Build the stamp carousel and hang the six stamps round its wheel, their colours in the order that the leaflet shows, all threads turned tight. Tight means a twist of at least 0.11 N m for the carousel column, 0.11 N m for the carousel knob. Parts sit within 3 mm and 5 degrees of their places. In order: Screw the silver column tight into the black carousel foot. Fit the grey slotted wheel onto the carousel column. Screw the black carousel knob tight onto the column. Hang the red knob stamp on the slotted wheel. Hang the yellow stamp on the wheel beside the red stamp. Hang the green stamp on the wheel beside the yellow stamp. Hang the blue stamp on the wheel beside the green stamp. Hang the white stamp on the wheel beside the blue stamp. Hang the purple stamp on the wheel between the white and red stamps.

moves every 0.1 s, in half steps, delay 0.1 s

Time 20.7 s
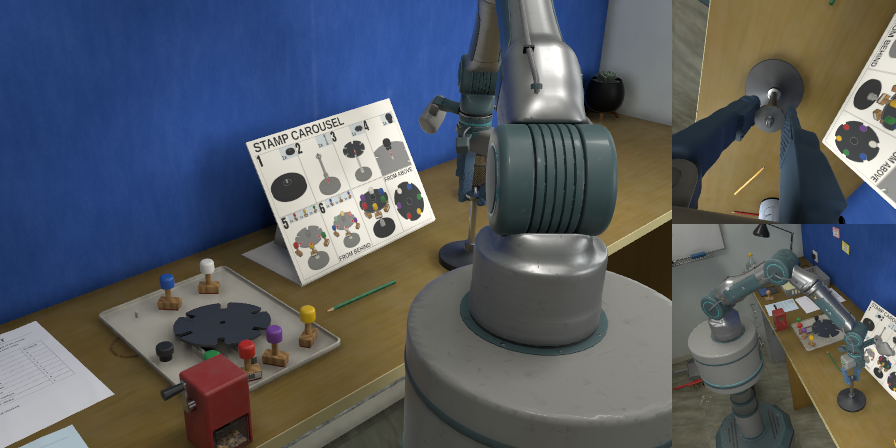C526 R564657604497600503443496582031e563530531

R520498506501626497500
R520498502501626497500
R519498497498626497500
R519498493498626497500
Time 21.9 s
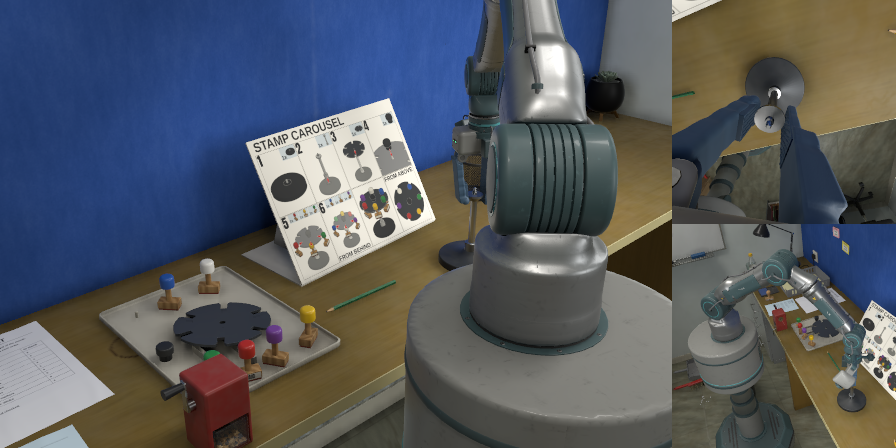C526 R571657601503600500598497518031e564529530

hold
R502498499502500499514
hold
hold
hold
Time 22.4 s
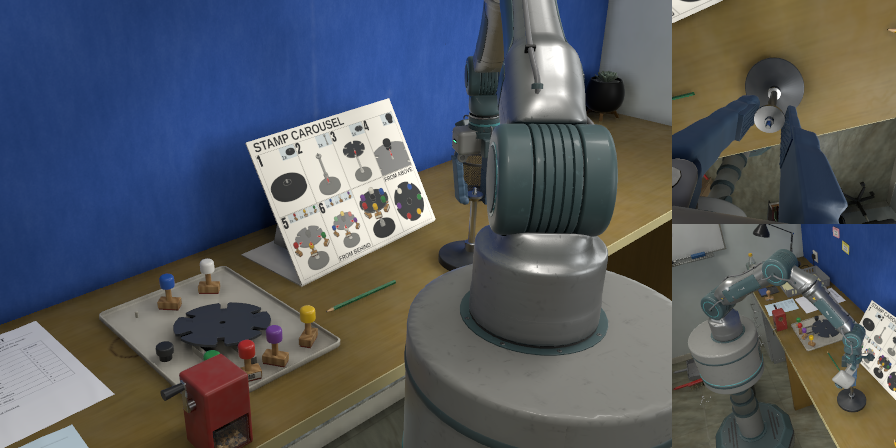C526 R571657602503600500598497517045e564529530

hold
hold
R500496500500484500500
R504496507498456501500
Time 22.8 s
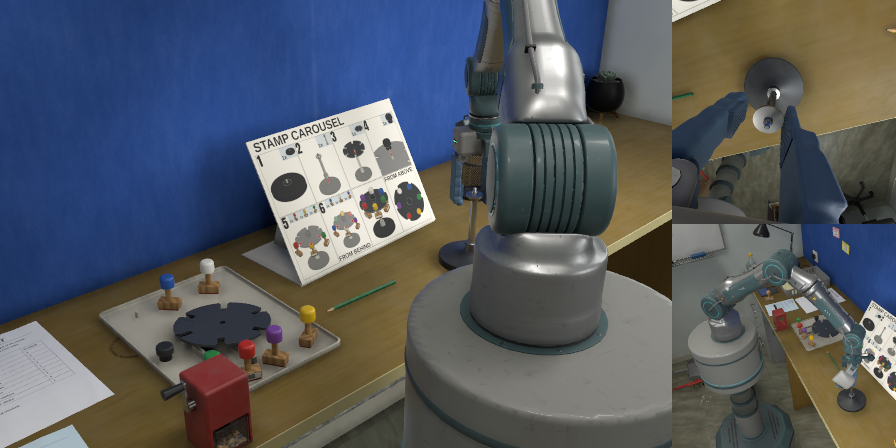C526 R571657602504600501598496521045e564529530

R503498512498424501500
R496498517499398503500
R487498513499384503500
R481496512499378503500
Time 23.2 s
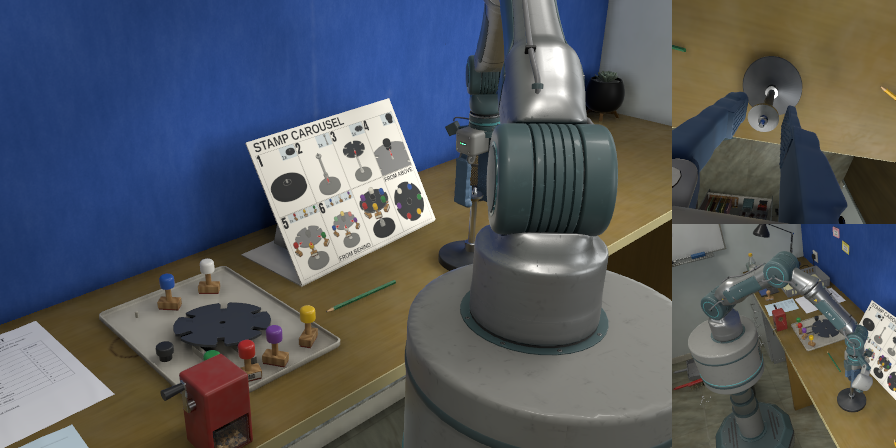C526 R570657605502600501566498575045e565531532

R478498507499378503500
R476498503499378503500
R477498498499380503500
R477496493498380501500
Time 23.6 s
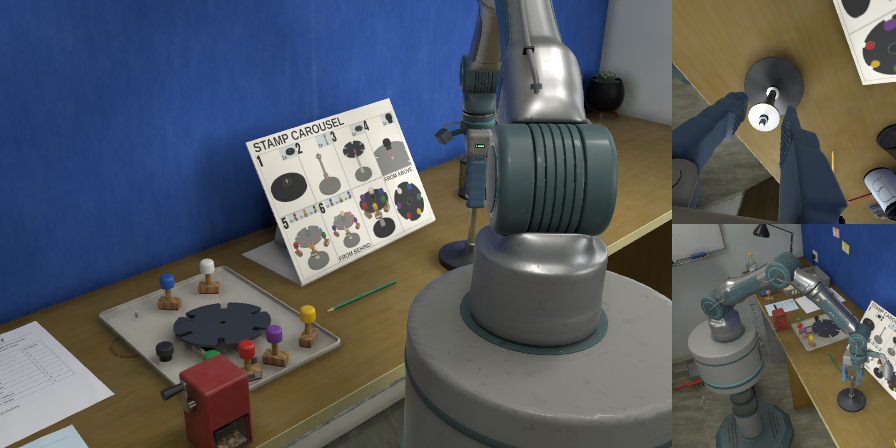C526 R566658606500600501487499599045e563532532

R478496488498380501500
R480496484498378501500
R484496479498378501500
R488498477499380503500
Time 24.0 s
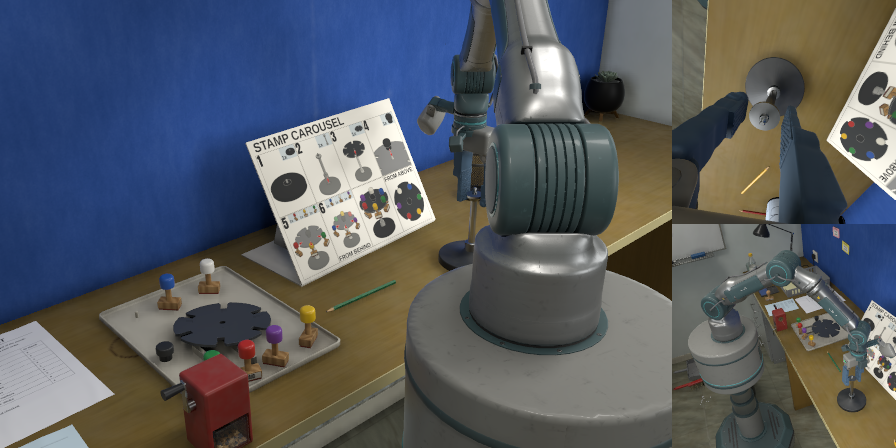C526 R562658604501600500417501556045e561531531

R492496476501380502500
R498496475501380502500
R503496475500378500500
R507498474498378501500
